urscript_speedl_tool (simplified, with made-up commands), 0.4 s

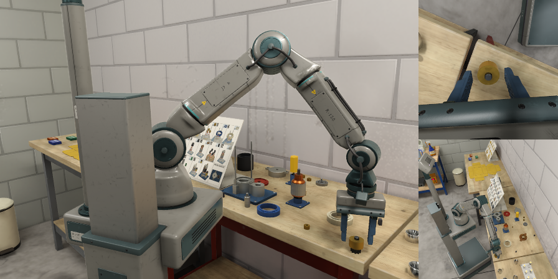R 375 458 793, -1 100 0, -95 -1 31, 53. Base. Camera 500, -1 22 97, 100 3 0

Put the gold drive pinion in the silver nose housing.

speedl(in_tool([0.001, 0.001, -0.002, 0.01, -0.01, 0.00]), a=5)
rq_move(253)
set_base([0.000, 0.000, 0.000])
